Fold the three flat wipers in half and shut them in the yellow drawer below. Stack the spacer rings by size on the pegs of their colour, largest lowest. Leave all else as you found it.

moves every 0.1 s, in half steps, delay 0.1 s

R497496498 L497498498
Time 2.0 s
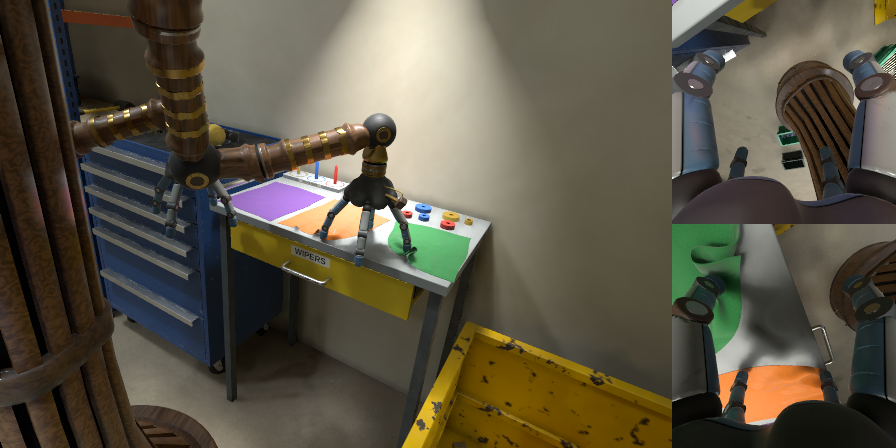C524 R529613485500600500402500520196t500391679i609500679m500609679r391500679e430564460 L415611499500600500598500480195t500610679i610500679m500390679r390500679e316565481

hold
hold
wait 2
R498480499 L489484502500504500500
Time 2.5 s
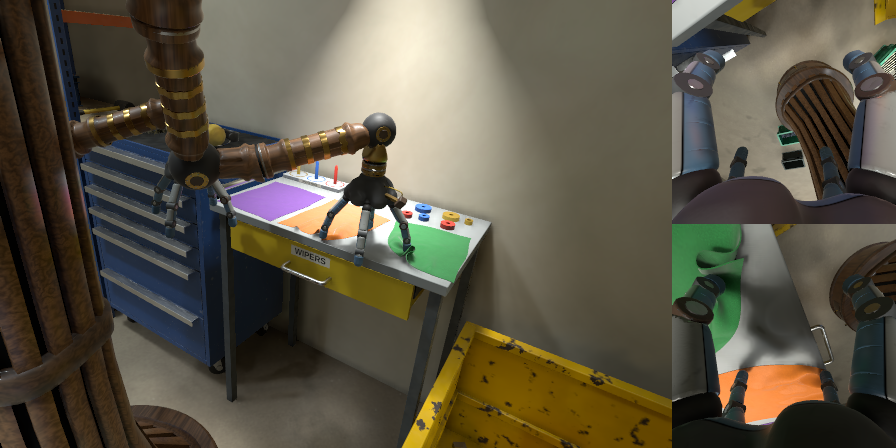C524 R529613485500600500402500520196t500391679i609500679m500609679r391500679e430563460 L415610498500600500598500480195t500610679i610500679m500390679r390500679e316565481

R498458499 L478470503501510498500
R496440499e507490520 L462462507501516498500
R490432500500502500500e504488525 L449462512500520500500
R482448501500514500500e492486524 L442472515499526502500
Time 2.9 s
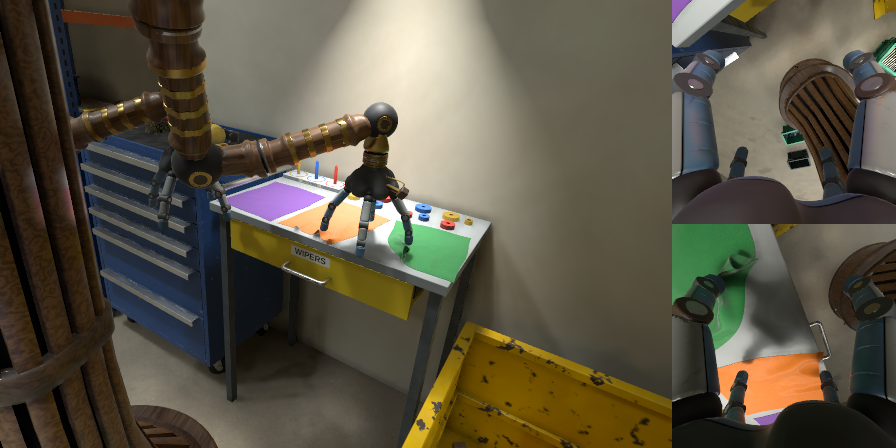C524 R529606485500600500402500519196t500390679i609500679m500609679r391500679e431563462 L411605499501600500596500473195t500610679i610500679m500390679r390500679e312564482

R473470503500526500500e478486523 L441484516499530502500
R465486504500532500500e466484522 L439492515499530502500
R463494503500532500500e461484519 L438496514499530502500
R462498504500532500500e459480519 L439496515500530500500e430458538
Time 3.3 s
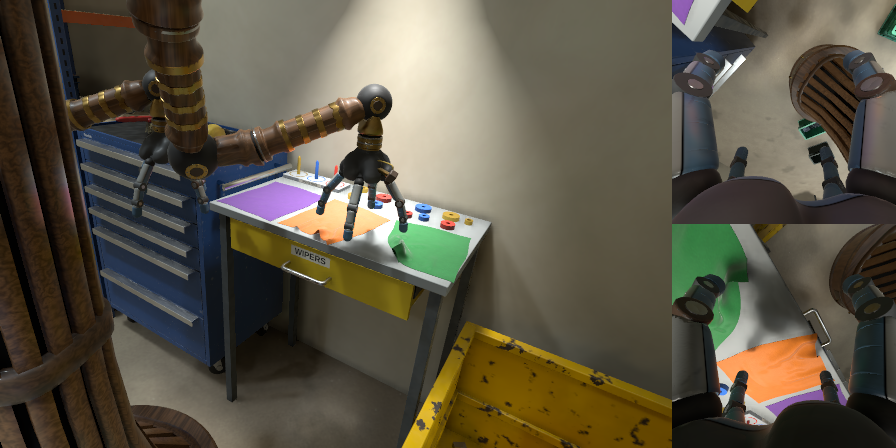C524 R524598486500600500407500536196t500390679i609500679m500609679r391500679e427560467 L398601503501600500588500453195t500610679i610500679m500390679r390500679e299559488

R463498503499532502500e454468536 L440496518500528500500e424438556
R462498504499532502500e449452552 L438494517499528502500e427438548
R464496506497532500500e446444557 L438494517499530502500e434450529
R464496506498532499500e447440558 L439496515497530500500e437456516
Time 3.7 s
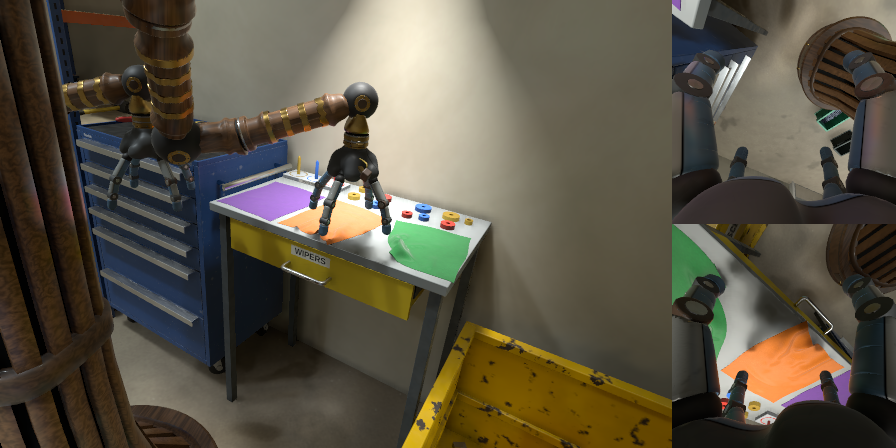C524 R516598487500600501418499558196t500390679i609500679m500609679r391500679e416553474 L385600507500600501576500435195t500610679i610500679m500390679r390500679e283548497

R463498503500532500500e449434557 L439496515497530500500e439456510
R463498503499532502500e452432552 L442494515500530500500e440454508
R463498503497532500500e457444535 L442494515500528500500e441452506
R465498504498532499500e459460519 L441496516499528502500
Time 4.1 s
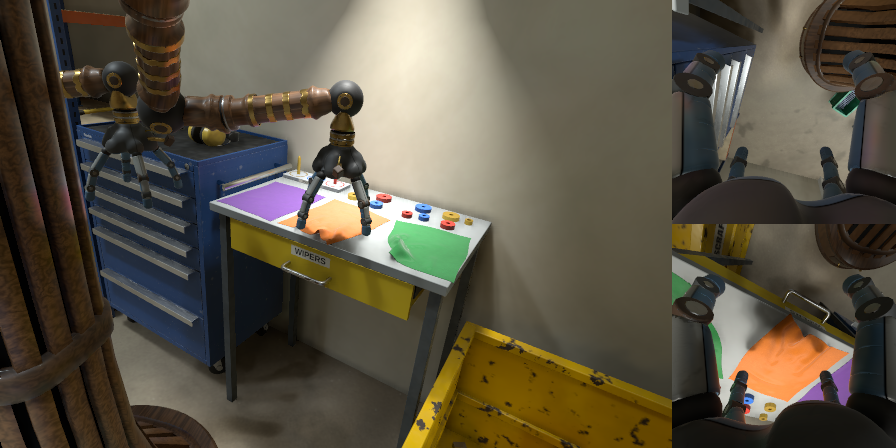C524 R508597489500600501435499576196t500390679i609500679m500609679r391500679e405539486 L372599511501600500558500419195t500610679i610500679m500390679r390500679e268538499

R465498504498532499500e462466512 L442496515499530502500
R465498504499532502500e463466510 L442494515500530500500
R465498504499532502500e466464510 L442494515500528500500
R466498505500532500500e464464508 L441494516500528500500e449458485
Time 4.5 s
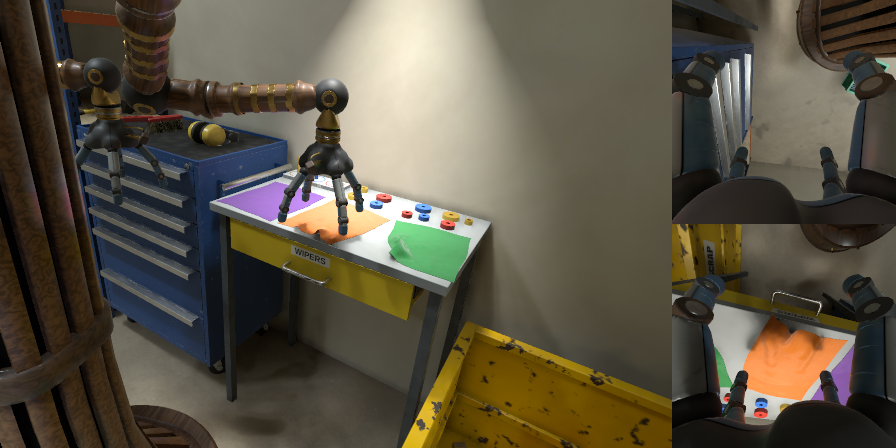C524 R499597490500600500457500590196t500390679i609500679m500609679r391500679e396530490 L359599514501600500538500407195t500610679i610500679m500390679r390500679e255527499

R466498505500532500500e464464508 L442496515499530502500e452466477
R465498504500532500500e465464507 L442496515499530502500
R466498502500532500500e466466502 L442494515500528500500
R466500502499532502500e466480492 L442494515500528500500
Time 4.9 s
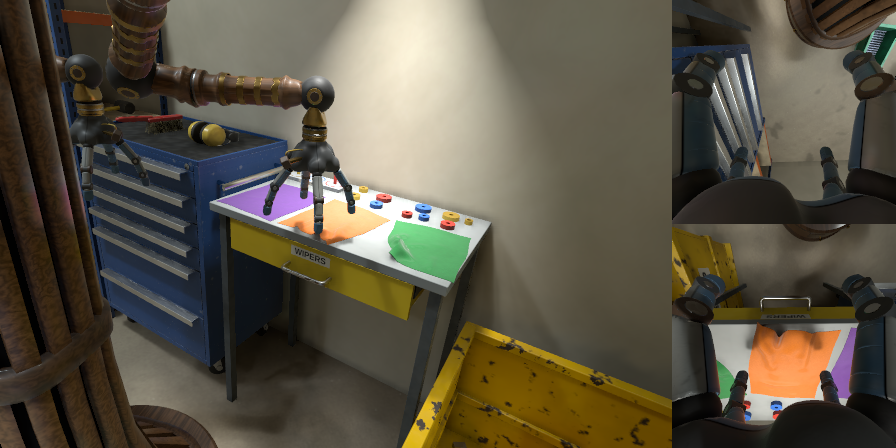C524 R491597491500600500481500598196t500390679i609500679m500609679r391500679e388522491 L345598518500600500516500401195t500610679i610500679m500390679r390500679e244517495

R468500504500532500500e467478491 L442494515500528500500
R465500504500532500500 L445496514500530500500
R466498505500530500500 L445494514500528500500
R473498503499524502500 L455494511500522500500
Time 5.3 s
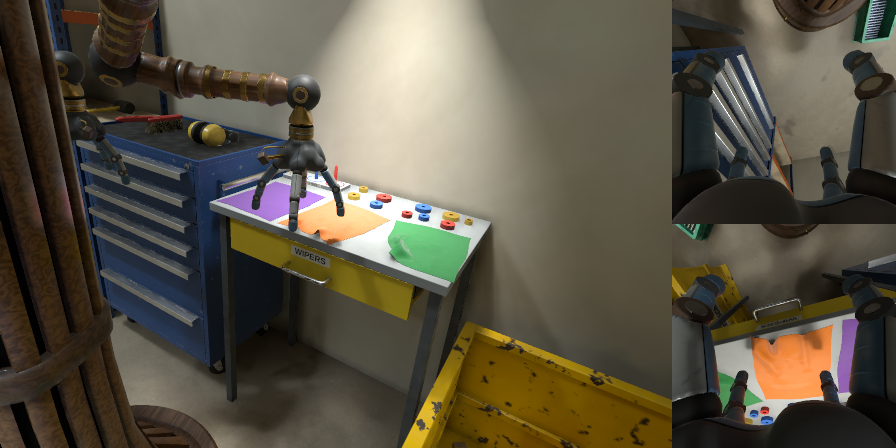C524 R484597492501600500506500600196t500390679i609500679m500609679r391500679e380516490 L332597522501600500493500400195t500610679i610500679m500390679r390500679e235505492

R483498500499518502500 L469496509502516501500
R493500500 L486498502500508503500
R498500499500502500500 L497498498
L501498498500500500500
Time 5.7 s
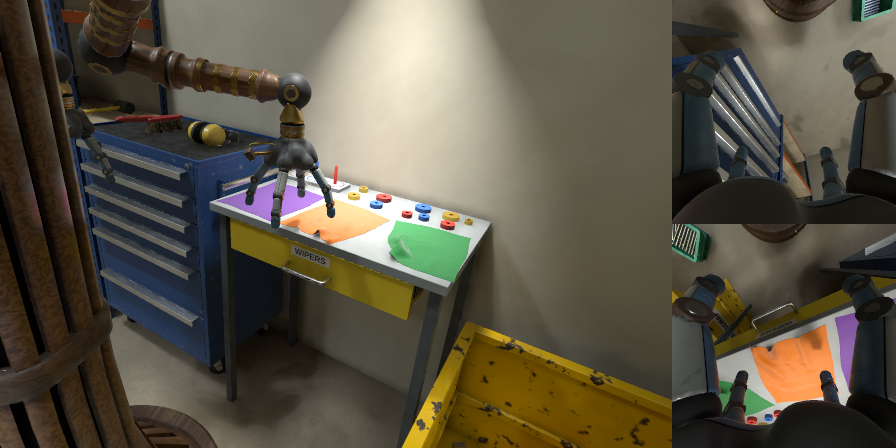C524 R479597493500600500520500598196t500390679i609500679m500609679r391500679e377511490 L325597524500600500480500402195t500610679i610500679m500390679r390500679e231498490

hold
hold
hold
hold
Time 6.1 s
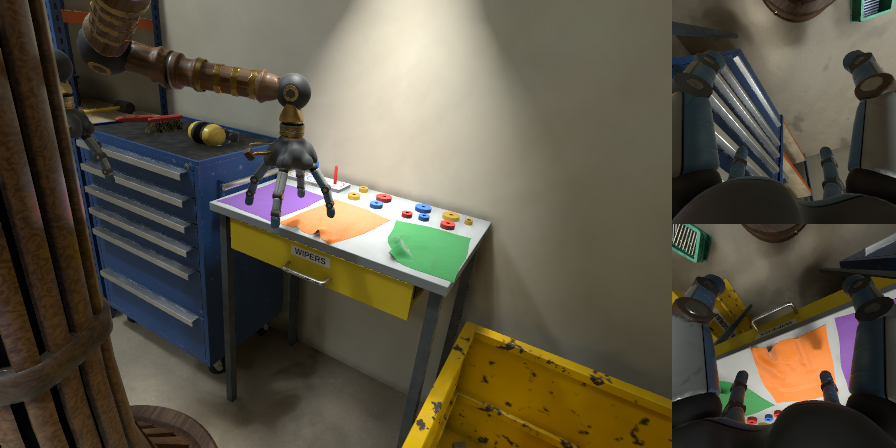C524 R479597493500600499520501598196t500390679i609500679m500609679r391500679e376511490 L324597524500600500480500402195t500610679i610500679m500390679r390500679e231498489

R505500496 L504498495
hold
L504498495
hold
hold
